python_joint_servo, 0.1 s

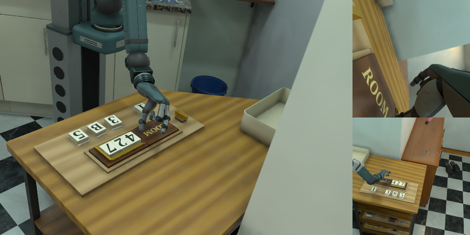R joints 41 39 114 -44 -34, 544 -423 67, 22 -64 -74, 89 -17 42, 48, tips 15 4 124, 15 89 126, 7 43 74. Torso joints 558. Camera 913 -1145 660, -32 77 -56, 88 46 14
arm.servo_j([0.708, 0.682, 1.995, -0.762, -0.593])
arm.gripper.move(0.048)
arm.move_thumb(0.015, 0.004, 0.124)
arm.move_index(0.015, 0.089, 0.126)
arm.move_middle(0.007, 0.043, 0.074)
torso.move(0.558)

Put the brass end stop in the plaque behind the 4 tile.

arm.servo_j([0.651, 0.610, 2.091, -0.761, -0.518])
arm.move_thumb(0.015, 0.003, 0.124)
arm.move_index(0.015, 0.090, 0.126)
arm.move_middle(0.007, 0.044, 0.073)
